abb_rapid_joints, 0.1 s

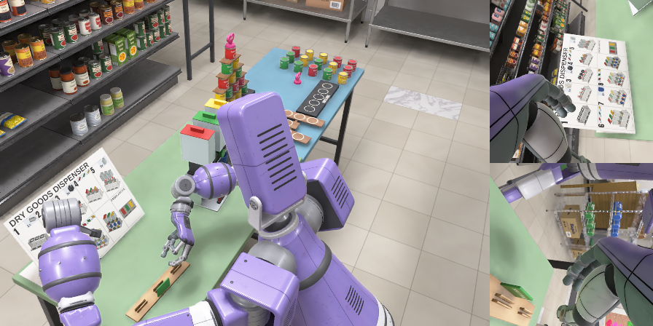R joints 85 40 -66 101 120 -68 -134, 431 13 134, 26 74 -62, -94 33 0, 28, tips 15 25 124, 24 68 126, 7 68 125, -10 40 66. L joints 120 56 -60 97 82 -78 -22, 589 243 366, 34 24 -91, -58 82 0, 68, tips 15 -5 125, 24 -88 125, 7 -88 125, -10 -40 66. Torso joints 387. Base. Camera -162 720 1248, 34 -70 -63, -89 -46 3
T_ROB_R: MoveAbsJ [85.0,40.3,-65.6,101.0,119.9,-67.6,-134.5], vmax, fine, tool0;
T_ROB_R: g_MoveTo 28.1;
T_ROB_R: Set_thumb [15.0,25.0,124.4];
T_ROB_R: Set_index [24.0,68.0,125.7];
T_ROB_R: Set_middle [6.5,68.1,125.1];
T_ROB_R: Set_ring [-10.0,40.0,65.5];
T_ROB_L: MoveAbsJ [119.8,55.8,-60.0,97.3,82.4,-77.8,-22.2], vmax, fine, tool0;
T_ROB_L: g_MoveTo 68.2;
T_ROB_L: Set_thumb [15.0,-5.0,124.7];
T_ROB_L: Set_index [23.8,-88.0,125.4];
T_ROB_L: Set_middle [6.8,-88.3,125.2];
T_ROB_L: Set_ring [-10.2,-39.9,65.8];
Set_torso [386.7];
Set_base [0.0,0.0,0.0];

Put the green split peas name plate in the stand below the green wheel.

T_ROB_R: MoveAbsJ [83.9,35.5,-66.6,92.3,120.3,-74.4,-143.4], vmax, fine, tool0;
T_ROB_R: g_MoveTo 28.2;
T_ROB_R: Set_thumb [15.0,24.4,124.4];
T_ROB_R: Set_index [24.0,67.9,125.6];
T_ROB_R: Set_middle [6.5,68.0,125.0];
T_ROB_R: Set_ring [-10.0,40.0,65.3];
T_ROB_L: MoveAbsJ [119.8,55.8,-59.9,97.3,82.4,-77.8,-22.2], vmax, fine, tool0;
T_ROB_L: g_MoveTo 68.8;
T_ROB_L: Set_index [23.7,-88.1,125.3];
T_ROB_L: Set_middle [6.7,-88.5,125.2];
T_ROB_L: Set_ring [-10.2,-40.0,65.1];
Set_base [0.0,-0.1,0.0];
